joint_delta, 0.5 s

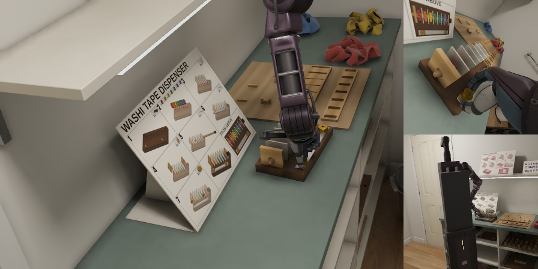R joints 49 46 -122 81 -114 66 9, 238 -341 43, -3 4 -100, -68 -73 0, 31, tips 12 18 104, 20 62 105, 5 61 105, -8 33 55, -18 33 50. Torso joints 928. Base. Camera 847 486 785, -33 -78 -53, -87 47 -14

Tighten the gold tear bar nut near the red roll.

R498488509474536522495475t502517497i500490499m499490498r500501499l500500498 B500500500
